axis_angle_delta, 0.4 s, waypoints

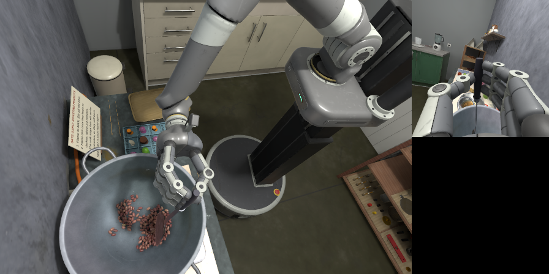R 556 381 461, -5 99 10, 97 2 25, 9, tips 0 -22 175, 30 11 178, 0 11 178, -30 11 177. Base. Camera 615 505 950, -21 -47 -86, -98 11 18

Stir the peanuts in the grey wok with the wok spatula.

position: -2.6 0.3 2.2; rotation: -0.46 0.88 0.08 8.9; gripper: 0.0; thumb: 0.0 2.9 -1.4; index: 0.0 -1.5 -0.7; middle: 0.0 -1.8 -0.9; ring: 0.0 -1.4 -0.6
